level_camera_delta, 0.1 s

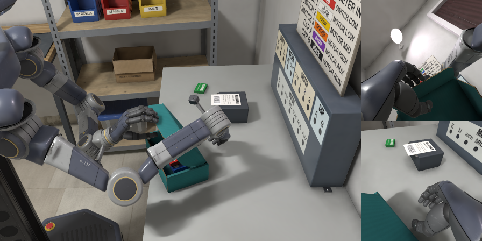R 50 750 866, -44 87 24, 68 14 72, 38, tips 15 20 124, 21 73 125, 4 73 125, -12 74 122, -27 76 109. L -111 633 796, 99 12 4, -12 99 8, 47, tips 15 -16 124, 21 -78 125, 4 -77 126, -13 -78 121, -27 -80 109. Base. Camera 1614, -3 61 79, 100 4 0

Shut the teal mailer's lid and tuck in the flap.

R496500503500495500499t500500500r500500500l500500500 L490493495495494512500t501499500i500500500m500500500r500500500l500500500 B500500500
